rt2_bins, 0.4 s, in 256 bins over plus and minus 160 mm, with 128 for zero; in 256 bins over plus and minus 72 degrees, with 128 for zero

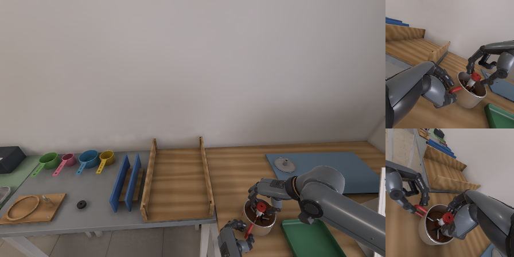R 488 -187 90, 0 0 -100, 58 82 0, 34, tips 17 22 123, 26 72 124, 6 72 125, -13 40 66. L 420 -132 46, 54 -67 -50, -78 -63 0, 18, tips 17 -29 123, 25 -64 125, 6 -64 124, -13 -40 66. Base. Camera 137 9 648, 81 8 -59, 10 -99 0

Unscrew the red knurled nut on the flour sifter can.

0 129 128 128 128 128 83 166 128 128 128 128 128 128 128 128 128 128 128 128 128 128 128 128 128 128 207 128 128 128 128 128 128 128 128 128 128 128 128 128 128 128
